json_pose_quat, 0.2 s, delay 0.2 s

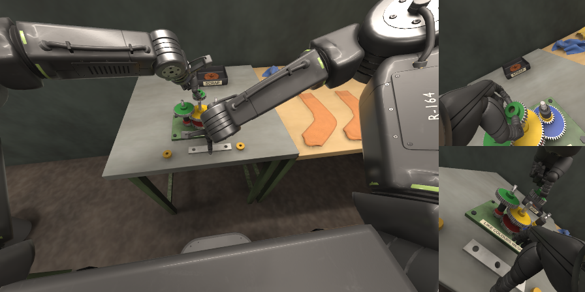R 448 -20 57, 1 8 -100, 100 -4 0, 81, tips 13 -10 103, 18 89 104, 3 89 105, -10 89 102, -24 86 87. L 576 -2 152, 2 -29 -96, -100 -7 0, 12, tips 14 -22 91, 15 -55 92, 6 -38 53, -9 -36 47, -18 -35 43. Base. Camera 127 -10 452, 59 -8 -80, -14 -99 0
{"right": {"position": [0.448, -0.020, 0.057], "rotation": [0.028, -0.721, -0.692, -0.030], "gripper": 0.081, "thumb": [0.013, -0.010, 0.103], "index": [0.018, 0.089, 0.104], "middle": [0.003, 0.089, 0.105], "ring": [-0.010, 0.089, 0.102], "little": [-0.024, 0.086, 0.087]}, "left": {"position": [0.576, -0.002, 0.152], "rotation": [0.100, 0.723, -0.675, 0.107], "gripper": 0.012, "thumb": [0.014, -0.022, 0.091], "index": [0.015, -0.055, 0.092], "middle": [0.006, -0.038, 0.053], "ring": [-0.009, -0.036, 0.047], "little": [-0.018, -0.035, 0.043]}, "base": [0.000, 0.000, 0.000]}

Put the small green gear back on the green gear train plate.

{"right": {"gripper": 0.053, "thumb": [0.013, 0.007, 0.105], "index": [0.018, 0.072, 0.106], "middle": [0.003, 0.072, 0.106], "ring": [-0.010, 0.072, 0.102], "little": [-0.023, 0.073, 0.092]}, "left": {"position": [0.577, 0.001, 0.130], "gripper": 0.000, "thumb": [0.016, -0.033, 0.086], "index": [0.017, -0.042, 0.085], "ring": [-0.009, -0.036, 0.046]}}
